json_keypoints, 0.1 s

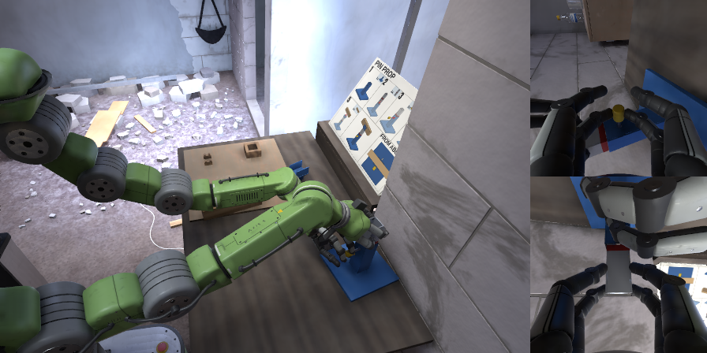R 805 48 183, 72 20 -66, -27 96 0, 27, tips 18 -21 146, 18 22 146, -18 22 146, -18 -22 147. L 743 29 105, 47 -82 -31, -5 32 -94, 32, tips 18 24 147, 18 -24 147, -18 -14 144, -18 15 145. Base. Camera 465 -423 825, 11 73 -67, 99 -14 1
{"right": {"points": [718.1, 24.3, 262.8, 811.2, 25.2, 183.5, 798.5, 70.8, 183.3], "thumb": [18.0, -21.4, 145.9], "index": [18.4, 21.9, 145.6], "middle": [-18.4, 22.0, 145.8], "ring": [-18.4, -21.5, 146.5]}, "left": {"points": [685.7, 128.4, 141.9, 741.2, 37.9, 80.2, 743.9, 21.0, 129.5], "thumb": [18.4, 24.1, 146.6], "index": [18.4, -24.0, 146.6], "middle": [-18.4, -14.1, 144.4], "ring": [-18.4, 14.8, 144.5]}, "base": [0.0, 0.0, 0.000]}

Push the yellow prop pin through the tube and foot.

{"right": {"points": [718.0, 24.2, 263.3, 809.3, 32.4, 184.2, 800.6, 63.7, 184.0], "thumb": [18.5, 4.5, 134.0], "index": [19.4, -11.9, 128.7], "middle": [-17.4, -12.1, 128.8], "ring": [-17.4, 10.3, 131.7]}, "left": {"points": [690.5, 130.0, 142.2, 746.2, 39.6, 80.4, 748.9, 22.7, 129.7], "thumb": [18.4, 23.6, 147.1], "index": [18.4, -23.5, 146.9], "middle": [-18.4, -2.2, 139.4], "ring": [-18.4, 2.5, 139.7]}, "base": [0.0, 0.2, 0.000]}
